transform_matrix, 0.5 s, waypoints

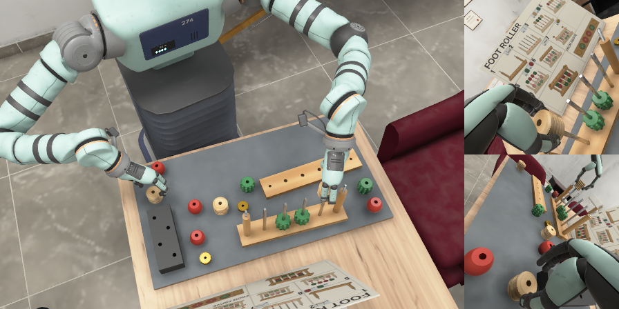R 426 -216 70, 0 0 -100, 67 75 0, 46, tips 12 10 105, 18 69 106, 3 69 106. L 668 134 172, 2 0 -100, -85 53 -2, 30, tips 12 -17 104, 18 -60 105, 3 -61 105. Camera 990 -202 1077, -47 18 -86, 43 90 -5
right matrix: -0.746 0.666 -0.003 0.426 0.666 0.746 0.005 -0.216 0.005 0.002 -1.000 0.070; gripper: 0.046; thumb: 0.012 0.010 0.105; index: 0.018 0.069 0.106; middle: 0.003 0.069 0.106
left matrix: -0.527 -0.849 0.023 0.668 -0.850 0.528 -0.002 0.134 -0.010 -0.020 -1.000 0.172; gripper: 0.030; thumb: 0.012 -0.017 0.104; index: 0.018 -0.060 0.105; middle: 0.003 -0.061 0.105

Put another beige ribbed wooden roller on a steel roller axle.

right matrix: -0.752 0.659 0.004 0.425 0.659 0.752 0.001 -0.216 -0.002 0.003 -1.000 0.055; gripper: 0.044; thumb: 0.012 0.012 0.105; index: 0.018 0.067 0.106; middle: 0.003 0.067 0.106
left matrix: -0.529 -0.849 0.022 0.668 -0.849 0.529 -0.002 0.134 -0.010 -0.020 -1.000 0.151; gripper: 0.015; thumb: 0.014 -0.030 0.101; index: 0.017 -0.051 0.103; middle: 0.003 -0.056 0.104
